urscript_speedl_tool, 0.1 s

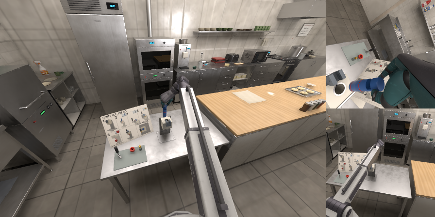R 12 490 694, -18 94 29, -84 0 -54, 7, tips 16 27 122, 16 66 123, 7 32 69, -8 29 64, -17 31 56. Base. Camera 876, 0 60 80, 100 0 0

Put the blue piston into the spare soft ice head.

speedl(in_tool([0.030, -0.037, 0.017, -0.04, 0.02, -0.19]), a=5)
rq_move(255)
set_thumb([0.000, 0.000, 0.000])
set_index([0.000, 0.000, 0.000])
set_middle([0.000, 0.000, 0.000])
set_ring([0.000, 0.000, 0.000])
set_little([0.000, 0.000, 0.000])
set_base([0.000, 0.000, 0.00])
